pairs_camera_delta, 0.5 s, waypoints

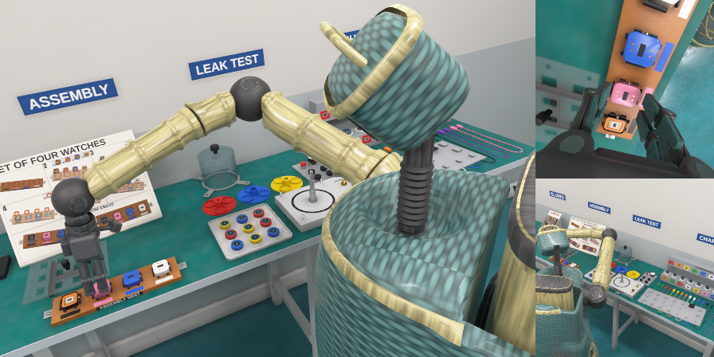R -424 248 935, 1 90 44, 40 40 -82, 52. Base. Camera 1459, -11 -87 -49

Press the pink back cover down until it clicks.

position x=+3 y=+3 z=+2 rotation rx=+2.6 ry=+2.9 rz=-5.5 | base forward=+0 left=+0 turn_left=+0.0
